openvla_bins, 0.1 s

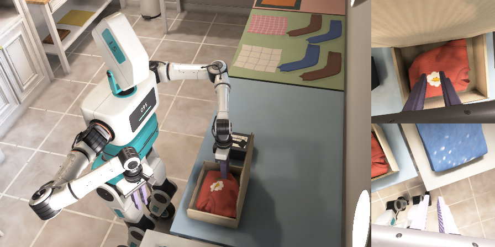R -166 299 1403, 7 72 69, -71 52 -47, 20. L 176 218 1662, 10 79 61, -30 61 -74, 31. Base. Camera 1452, -7 -72 -69

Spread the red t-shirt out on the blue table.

128 128 128 128 128 128 40 127 130 123 129 128 127 61 128 128 128
